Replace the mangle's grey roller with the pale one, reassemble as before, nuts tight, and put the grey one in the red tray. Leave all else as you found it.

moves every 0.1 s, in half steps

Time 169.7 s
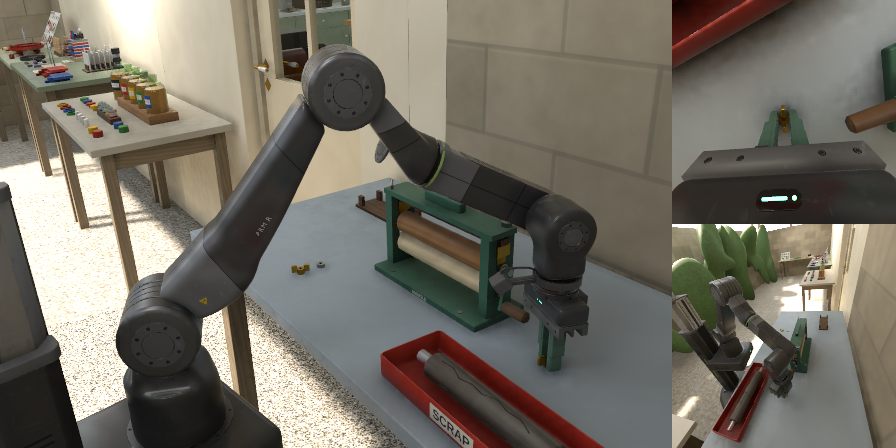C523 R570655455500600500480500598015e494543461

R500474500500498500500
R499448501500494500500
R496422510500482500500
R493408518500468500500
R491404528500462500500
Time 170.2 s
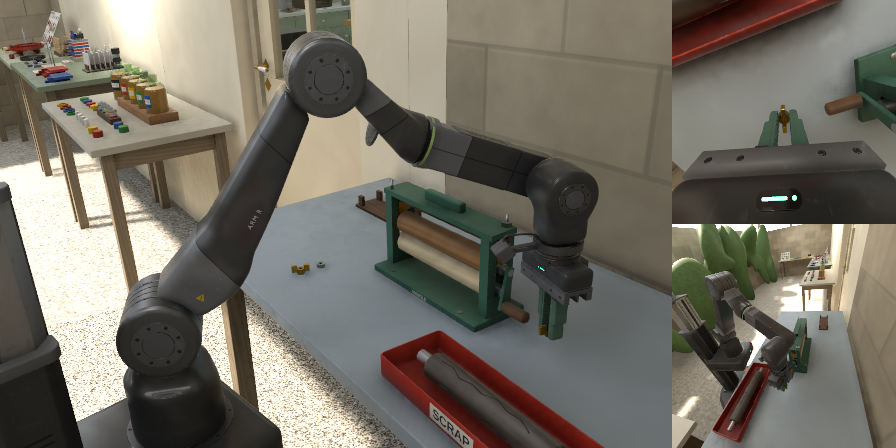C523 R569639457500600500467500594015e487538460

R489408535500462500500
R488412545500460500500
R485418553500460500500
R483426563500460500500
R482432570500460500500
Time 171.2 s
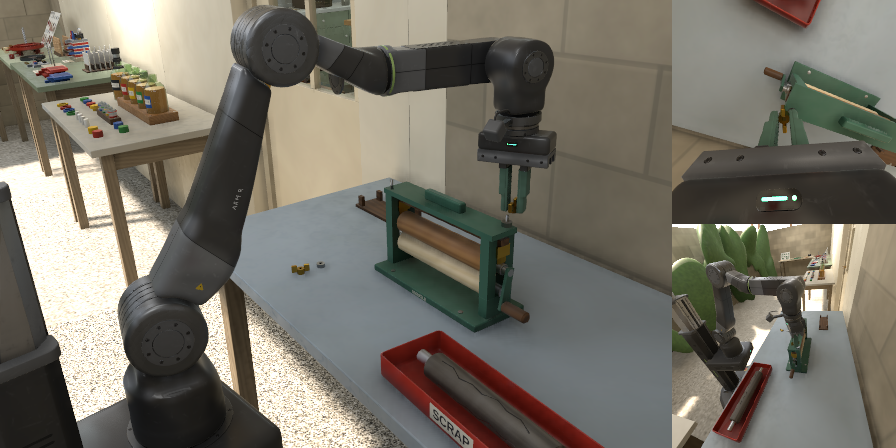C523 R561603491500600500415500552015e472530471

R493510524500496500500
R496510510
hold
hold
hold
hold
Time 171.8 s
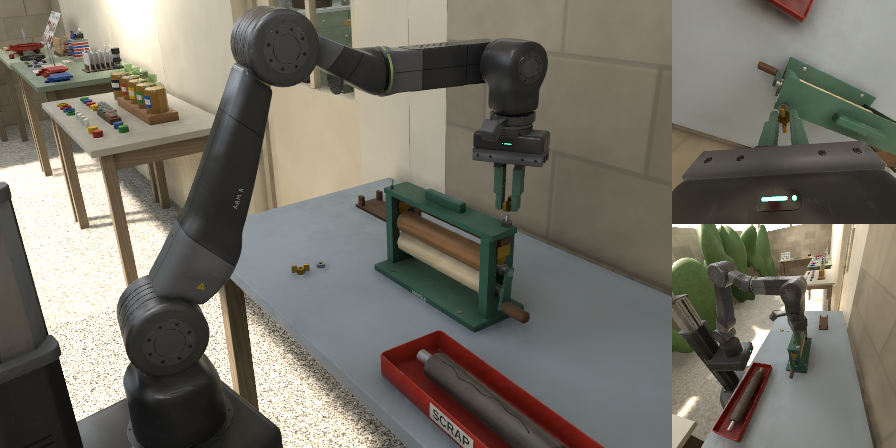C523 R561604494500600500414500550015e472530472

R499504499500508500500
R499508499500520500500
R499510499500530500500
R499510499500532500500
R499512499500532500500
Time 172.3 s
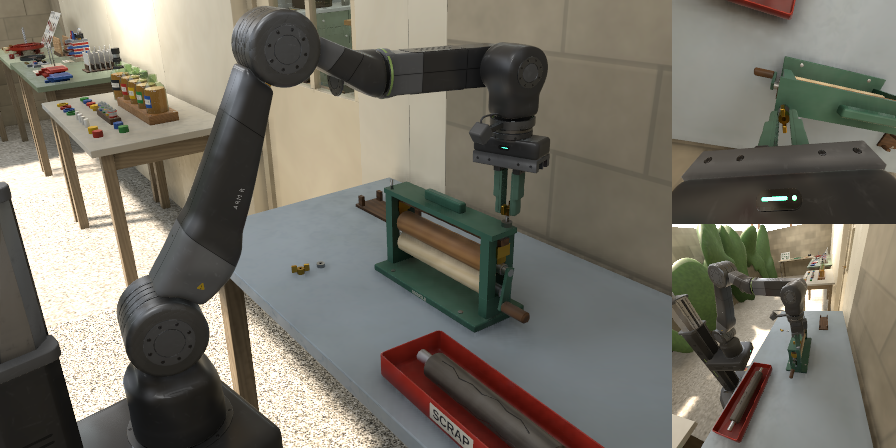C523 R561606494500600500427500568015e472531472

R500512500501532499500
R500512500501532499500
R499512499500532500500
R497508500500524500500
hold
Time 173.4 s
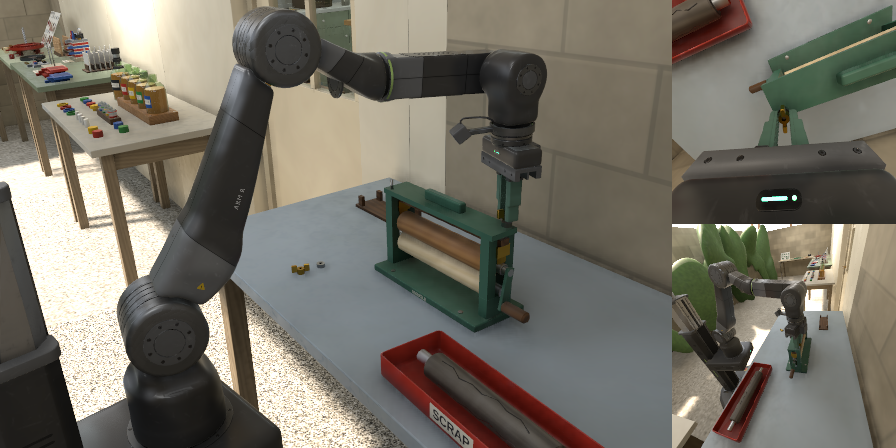C523 R561608494500600500482500598015e473531472

R499502499500592500500
R497502500500592500500
R497502500500592500500
R497502500501592501500
R499502499501592501500
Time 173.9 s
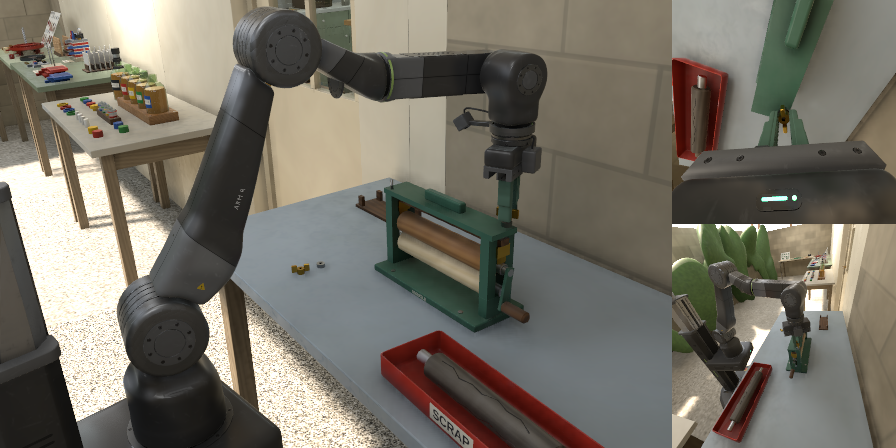C523 R561608494500600500564500577015e473531472

R499502499500592500500
R499502499500586500500
R499502501500554500500
hold
hold
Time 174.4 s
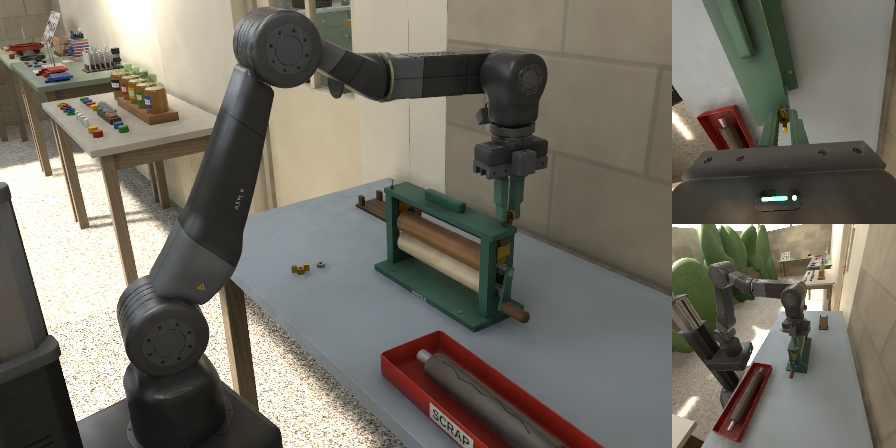C523 R561608494500600500593500537015e473531472

hold
R500502500500500500535
hold
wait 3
R497502500
hold
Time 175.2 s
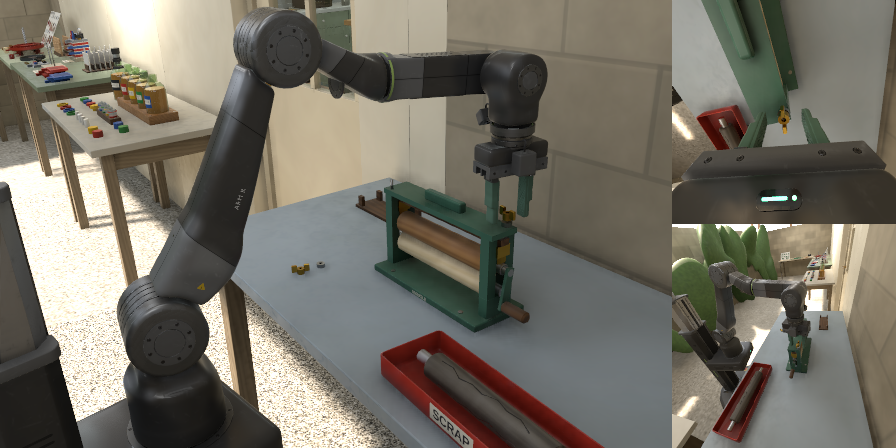C523 R561609494500600500593500537050e473531472

hold
R496494484500492500500
R491482456500476500500
R481480446501466499500
R470490457501464499500
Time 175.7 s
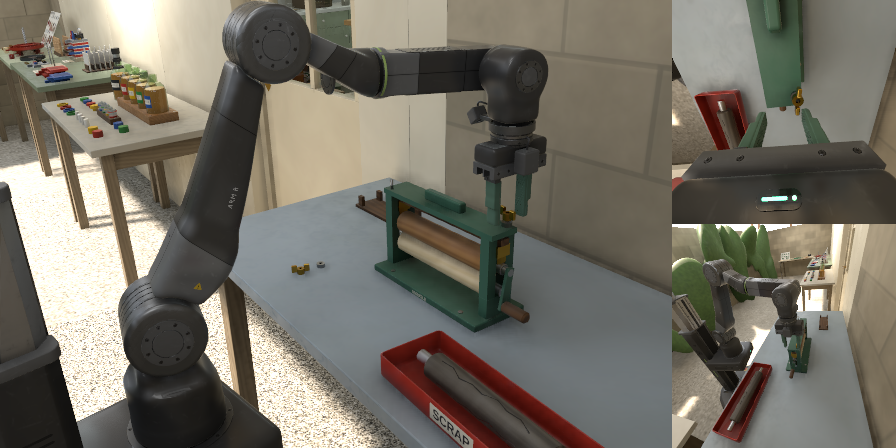C523 R558605486500600501584499554050e470528468

R462500481500464500500
R456502506499462501500
R466502531499462501500
R485502542500462500500
R515502538500462500500
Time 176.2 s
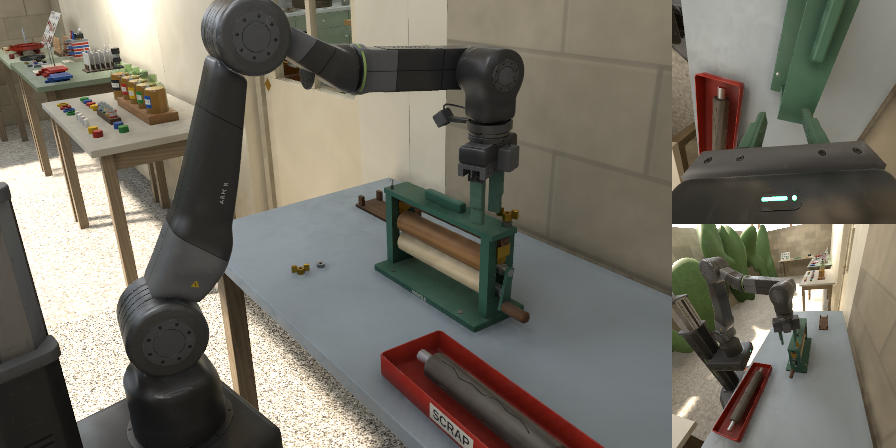C523 R551605490500600500560500580049e463525468

R542502521500464500500
R557502501500464500500
R560502476500464500500
R545502457500464500500
R518502452501464499500
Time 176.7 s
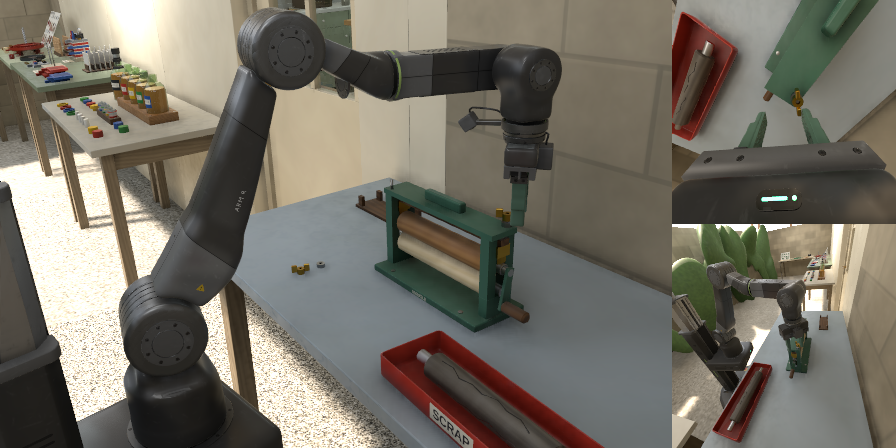C523 R564606486500600500529500596050e474531470

R487502460501464499500
R462502475499464499500
R453500498499462499500
R460500522500462500500
R484502538500464500500
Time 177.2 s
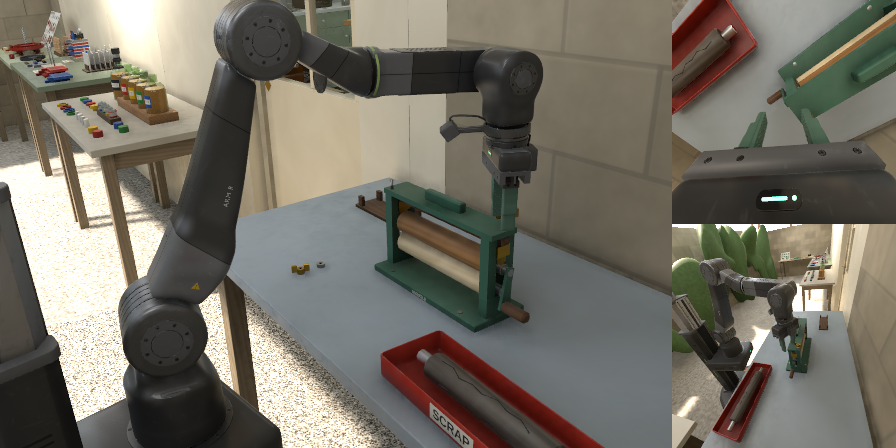C523 R556606485501600501495499600049e467527467

R515502544499464501500
R540502539499462501500
R560502525500462500500
R561502500501464499500
R546504475501464499500
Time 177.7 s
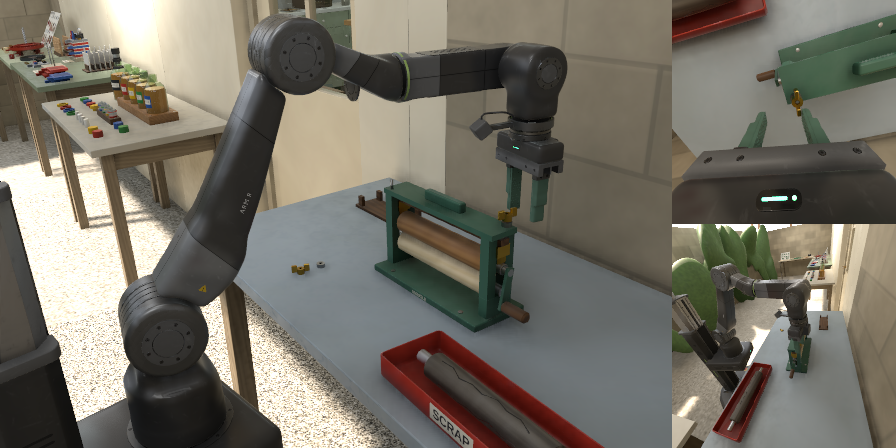C523 R568606490500600500460500592050e477533472

R516502462501464499500
R488500456500464500500
R467500468499464499500
R455500488499464499500
R460502516500464500500
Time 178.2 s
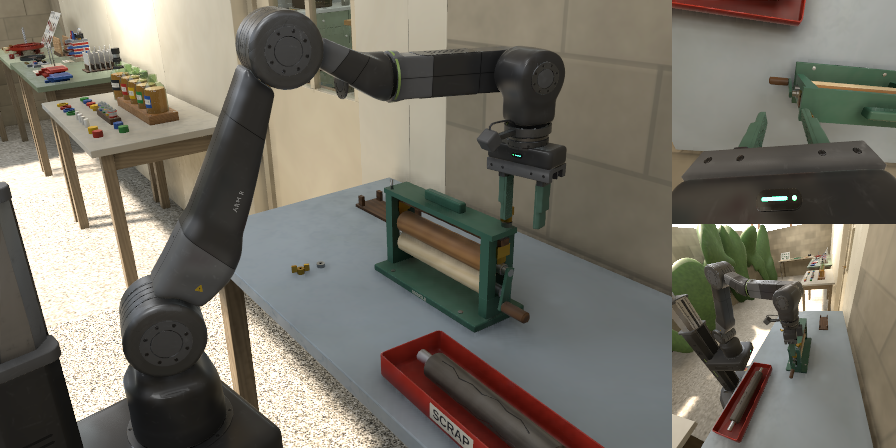C523 R563606484501600500431500573049e474530468

R479502542500462500500
R505502557499462501500
R529502558499464501500
R545502543500464500500
R549502516501464499500
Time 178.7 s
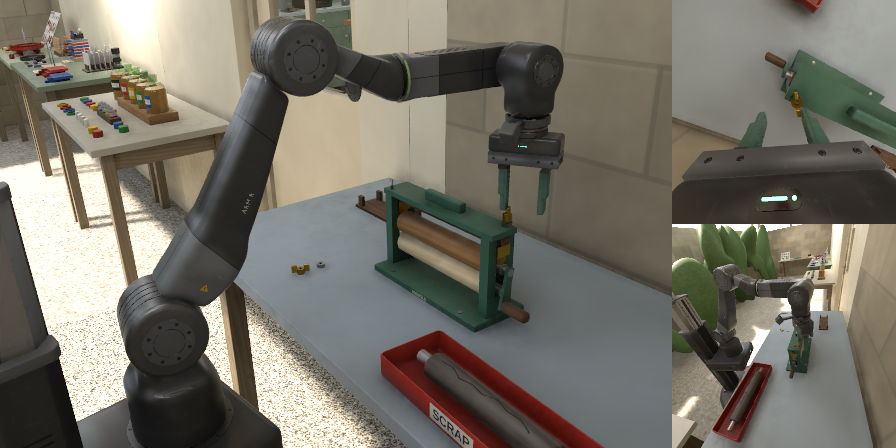C523 R568606496500600499410500544050e478534474

R538502485501464499500
R520502461501464499500
R497502456500464500500
R474500461500464500500
R461500485500462500500
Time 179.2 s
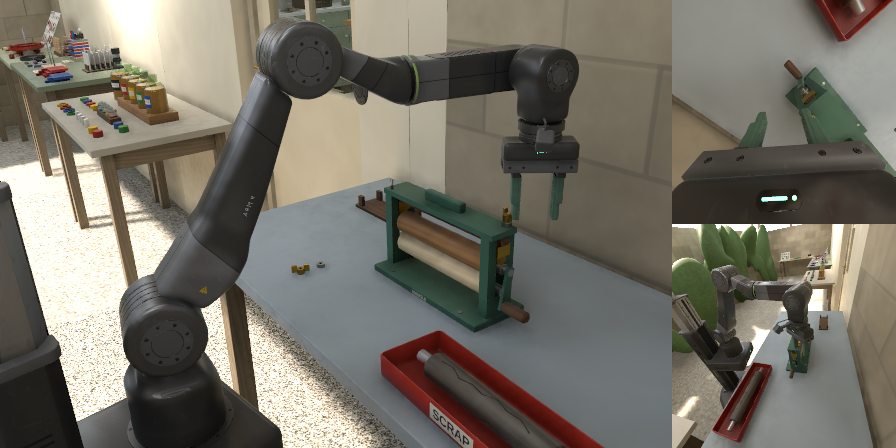C523 R569606488500600501401500511049e480535471

R456500518499462499500
R465502545499464499500
R481502563500464500500
R488508545501472501500
R482518498501486501500
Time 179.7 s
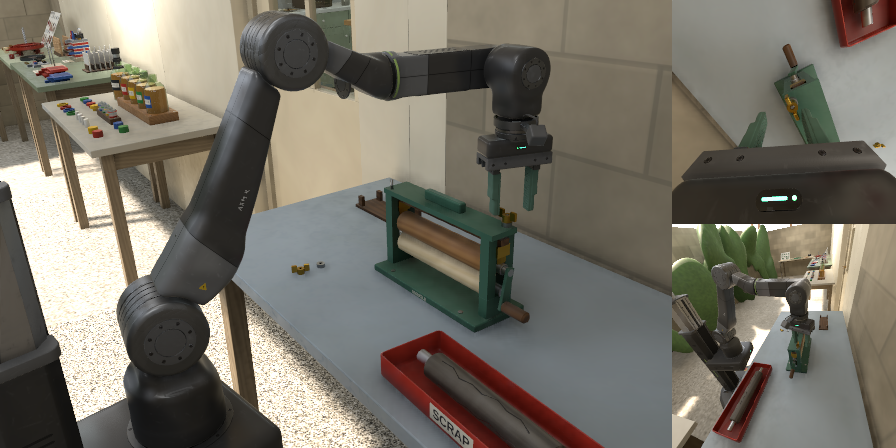C523 R563607497500600500402500480050e475532474

R479518470
hold
R496504496
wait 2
R500500500
hold
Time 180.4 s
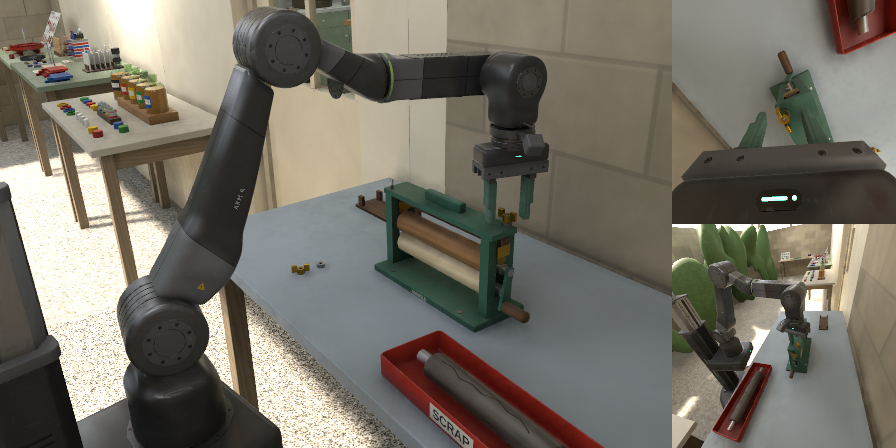C523 R561609494500600501402500480050e473531472

R500502500500500500460
R499502499500500500460
R497502500500500500460
hold
R500500500500500500460
hold
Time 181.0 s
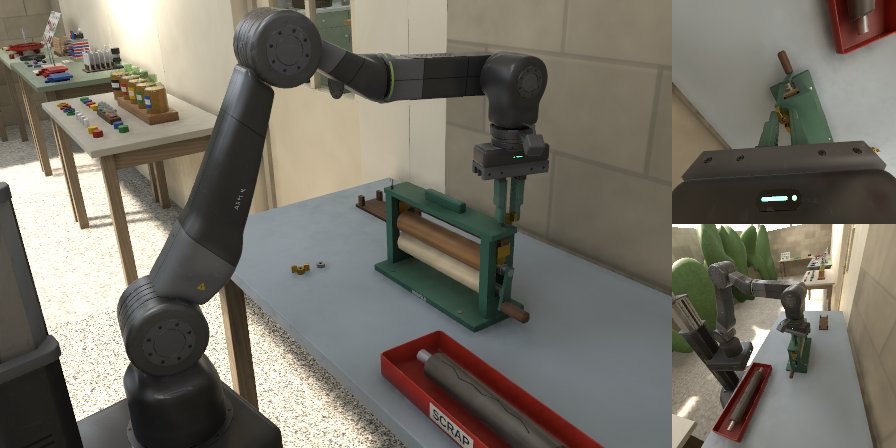C523 R561609494500600501402500480014e473531472

R499500499
hold
hold
hold
R499500499499524499500
R499500499500568500500
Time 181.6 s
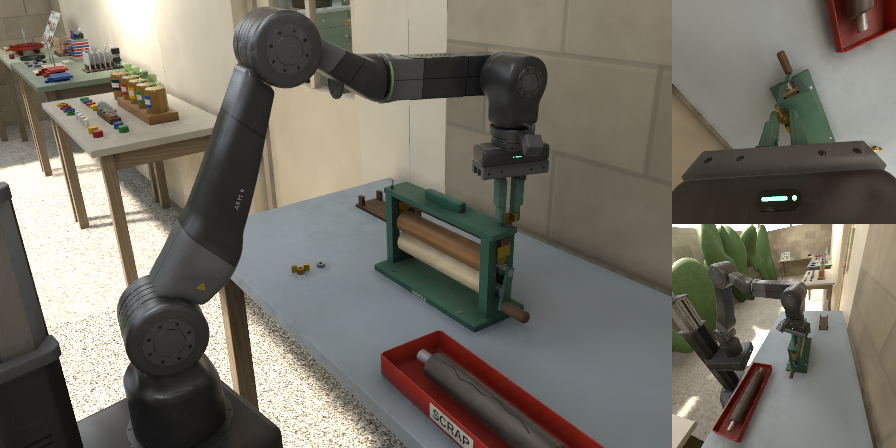C523 R561609494500600500401500487014e473531472

R499500499500598500500
R499500499500606500500
R499500499500606500500
R499500499500608500500
R499500499500604500500
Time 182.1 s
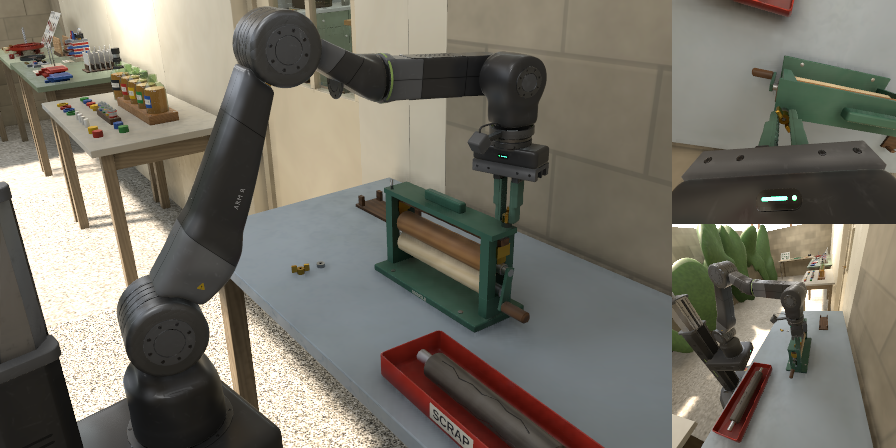C523 R561609494500600500433500575014e473531472

R499500499500598500500
R499500499500592500500
R499500499500588500500
R499500499500584500500
R499500499500582500500
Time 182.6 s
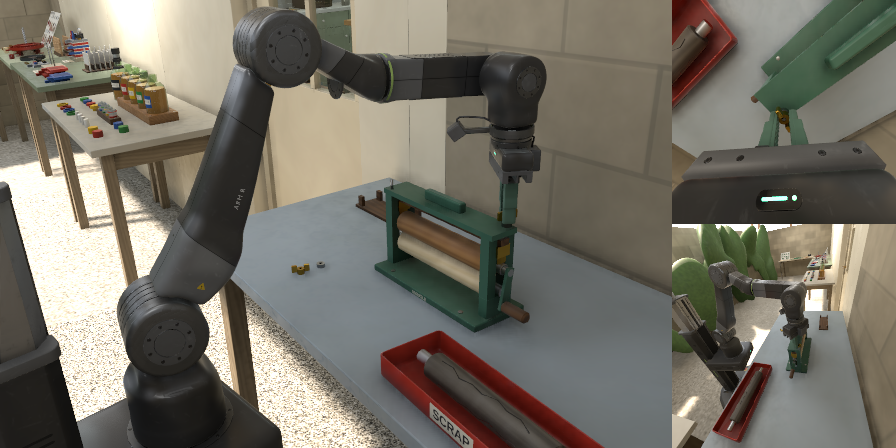C523 R561609494500600500511500599014e473531472

R499500499500582500500
R499500499500578500500
R499500499500566500500
R499500499500546500500
R499500499500532500500
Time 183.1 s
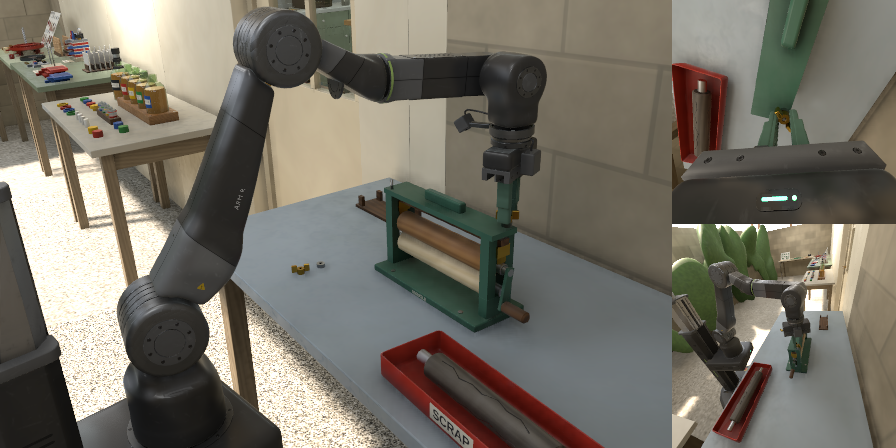C523 R561609494500600500562500578016e473531472

R499500499500530500500
R499500499500530500500
R499500499500528500500
R499502499500498500500
hold
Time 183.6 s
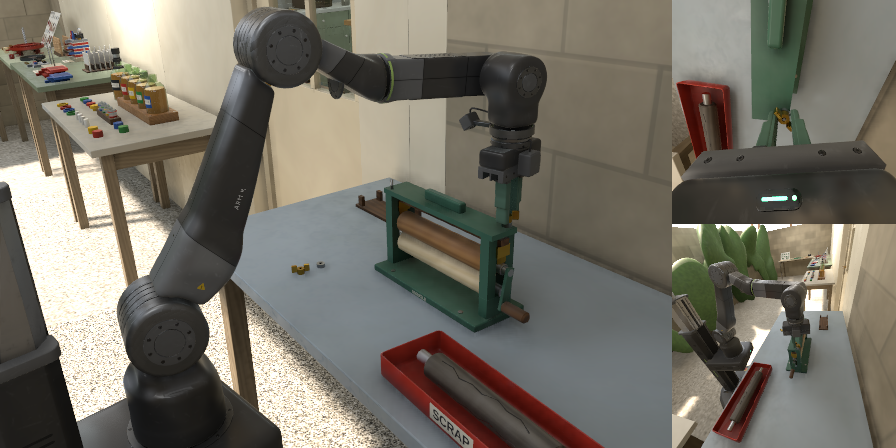C523 R561609494500600500570500571018e473531472

hold
hold
hold
R497502500500506500515
hold
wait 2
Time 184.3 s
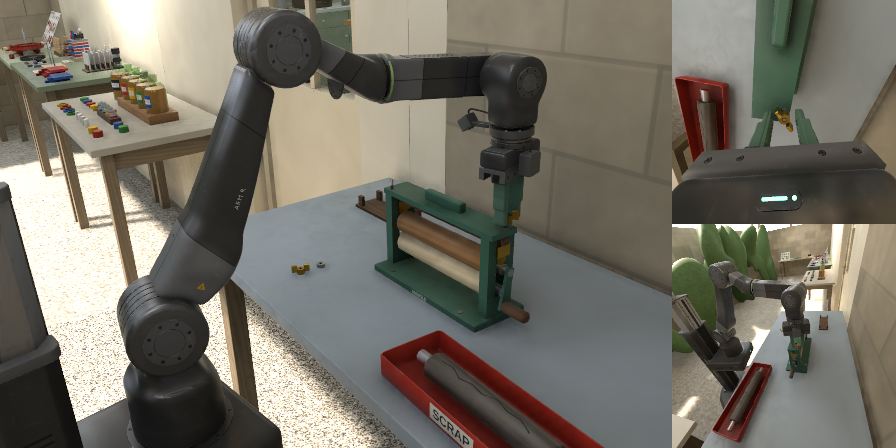C523 R560609494500600500570500572032e473531472

R500498500
R494480503500500500500
R487458507500496500500
R470450521500488500500
R450458534500480500500
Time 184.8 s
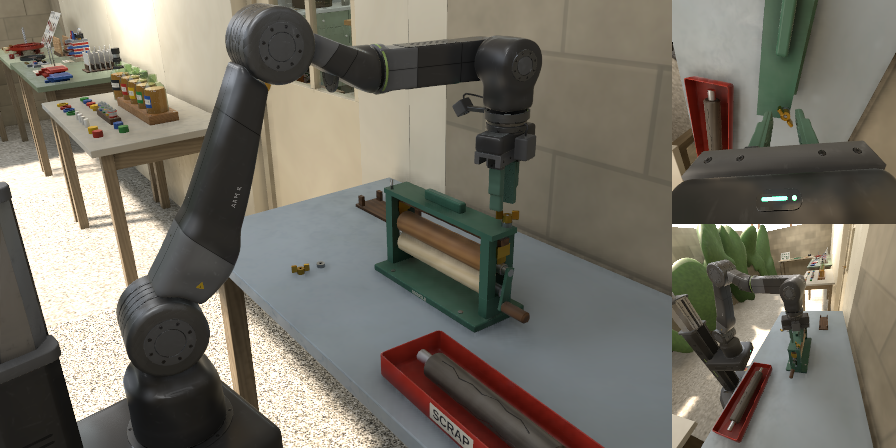C523 R558602496500600500567500574032e469529472

R431476547500474500500
R420492555500468500500
R416506559500464500500
R416516559500464500500
R418524559500464500500
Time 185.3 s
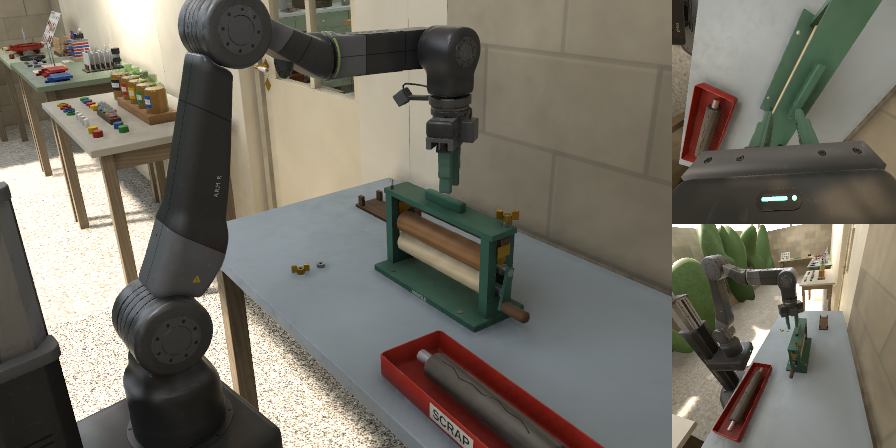C523 R537600511501600500542500591032e454523472

R420530558501464501500
R420534555501464501500
R421538554500464500500
R423542555500464500500
R424544554501464501500
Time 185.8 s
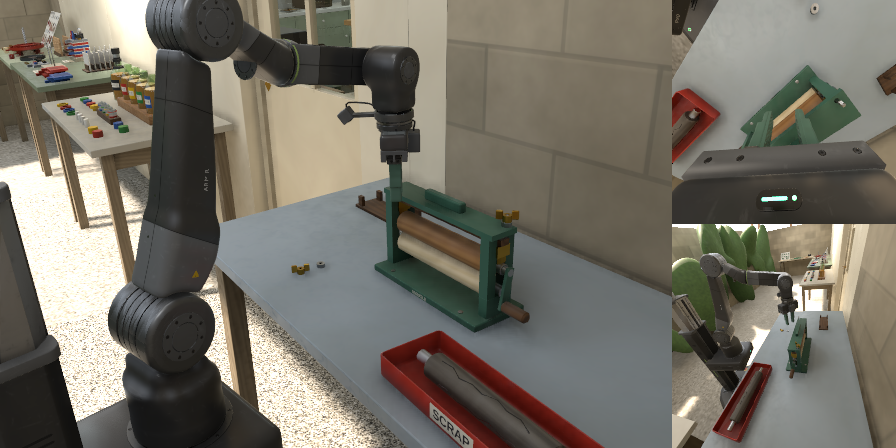C523 R515610527501600500508500600032e445521474

R426546552501464501500
R426548552500464500500
R427554551500464500500
R428556550501464501500
R431560550501464501500
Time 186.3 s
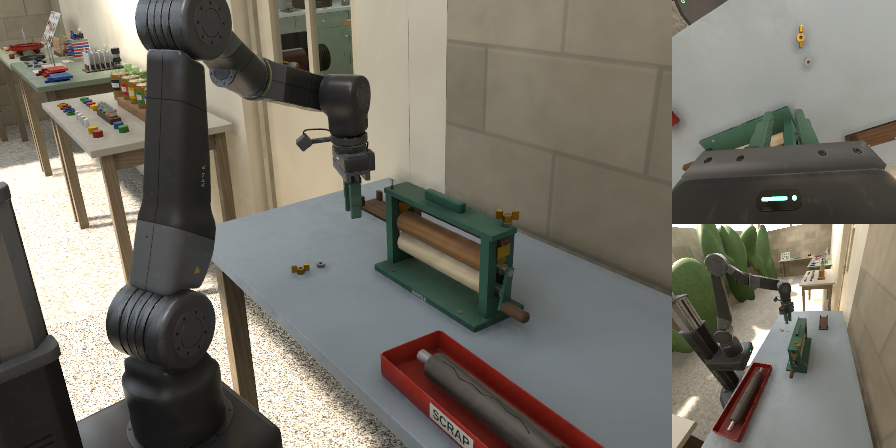C523 R495623542500600500474500597032e441522480

R434562547500464500500
R440566541500468500500
R448568536501476501500
R466560525501486501500
R483548511
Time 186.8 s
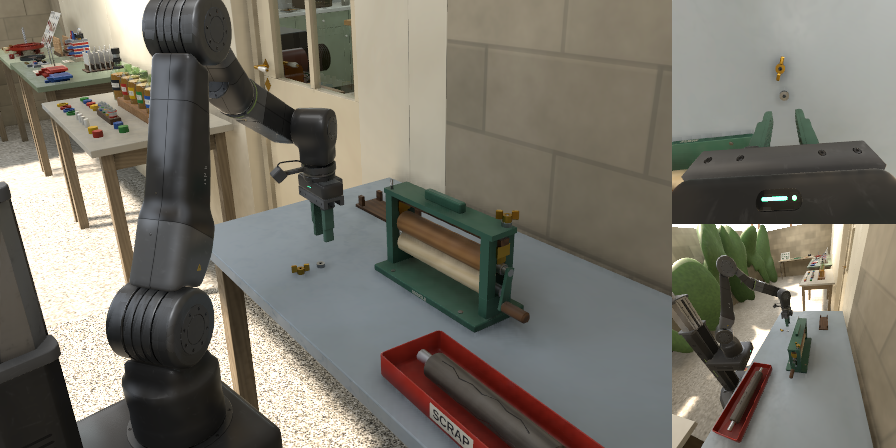C523 R480641552500600500450500587032e439526492

R494526503500498500500
R497510500
hold
hold
hold
R496516493
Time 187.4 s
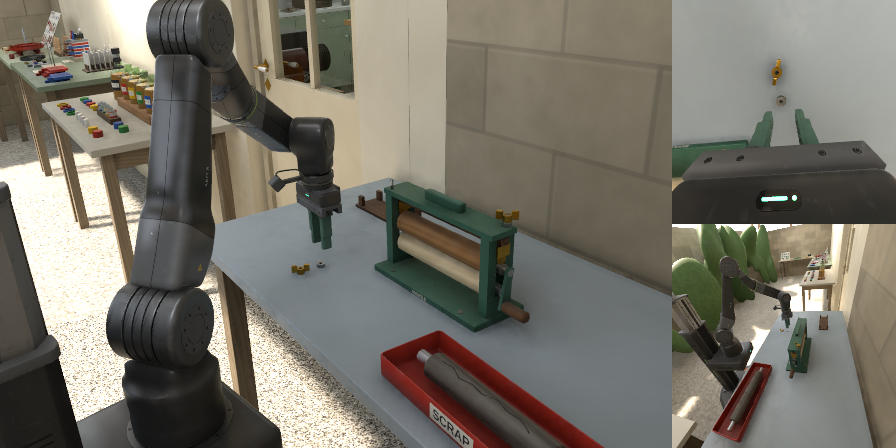C523 R479644553500600500449500586032e440527494

R493534487501500501500
R493542490
R497542494
R499536499
R500524500
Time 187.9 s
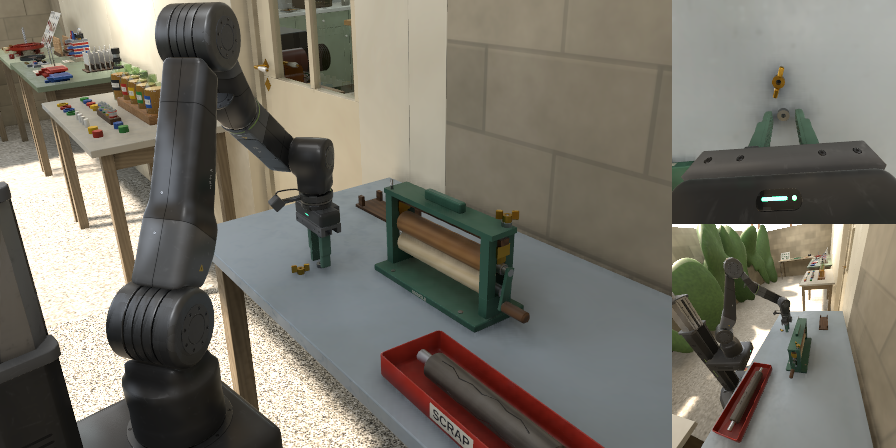C523 R478654551500600500449500586032e441529498

R499514499
hold
hold
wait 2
R501500499501500499468
hold
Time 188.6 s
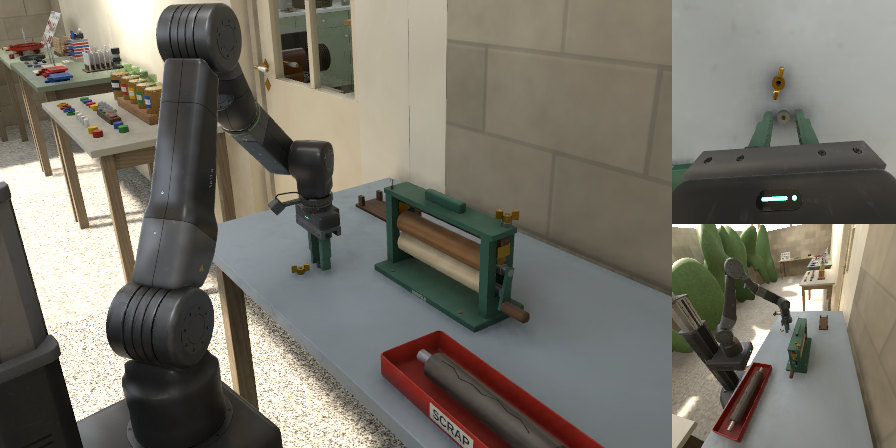C523 R478655551500600501449500586032e442530499

hold
R499502499
hold
hold
R500488500
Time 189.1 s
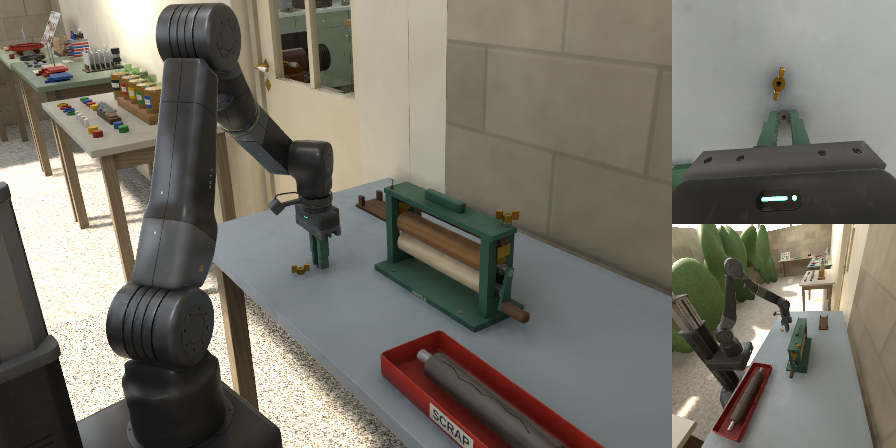C523 R478655551500600501449500586017e441530499

R501464499
R507436499
R516416496
R527408496
R538410494
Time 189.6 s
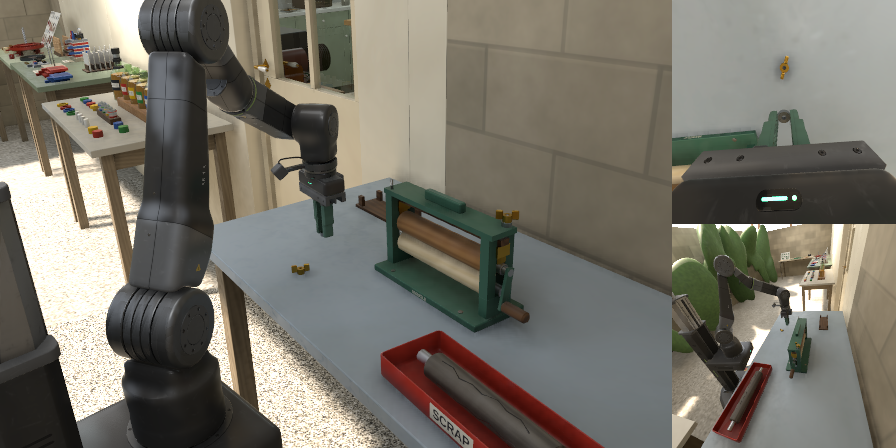C523 R483634550500600501449499586017e439524488

R548416492499498501500
R555420491
R561424491
R567428491
R572434491
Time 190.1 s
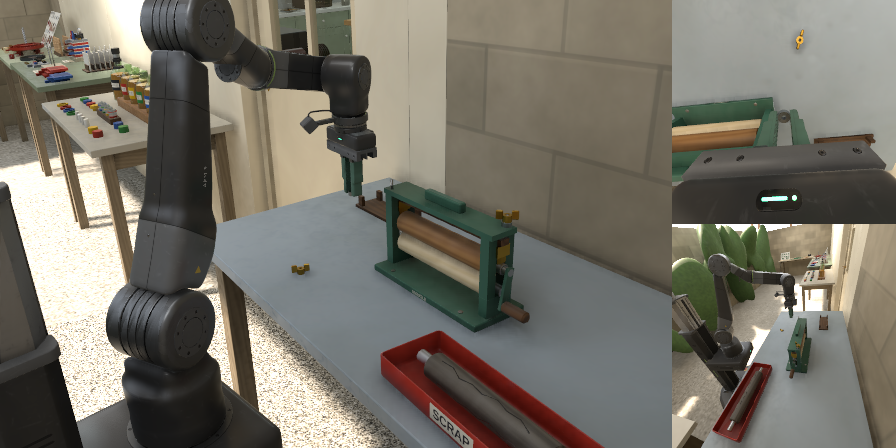C523 R499612548499600501449499586017e442523482

R577442490
R572452489499498499500
R562466490
R547484494
R527502496501500499500
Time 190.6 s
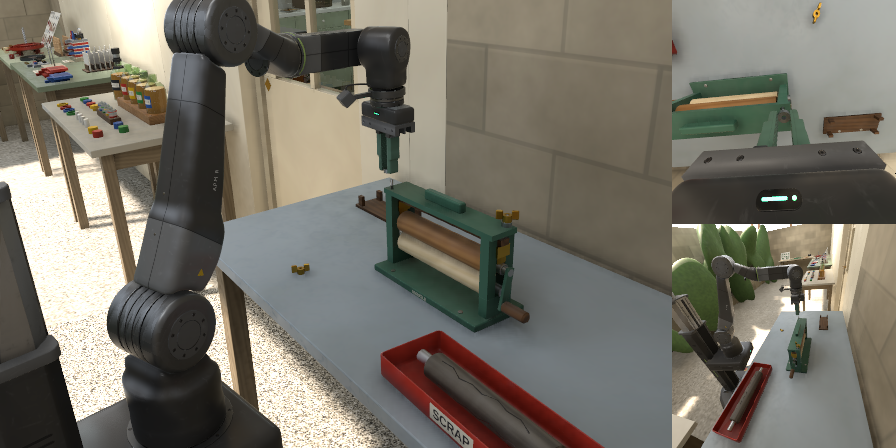C523 R516603546500600500448500585017e449525484

R513510499
hold
hold
hold
R499502499
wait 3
R500506500
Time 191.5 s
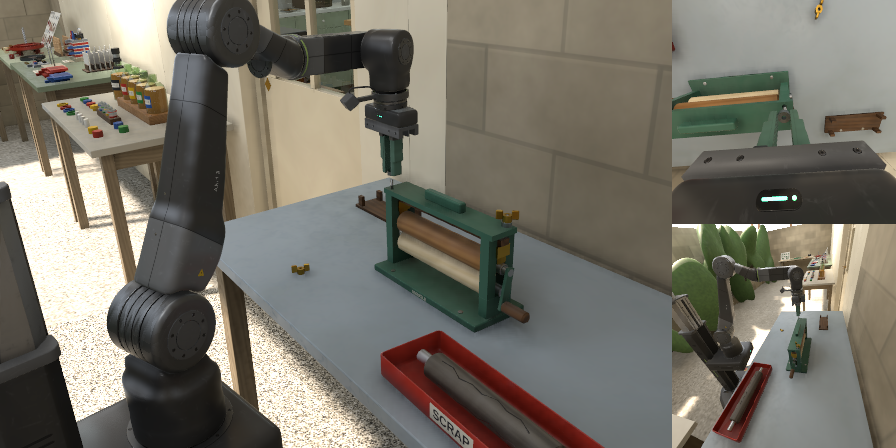C523 R517604546500600500448500585017e450525485

R499510501
R497512500
R499510499
R499510499
R499512499
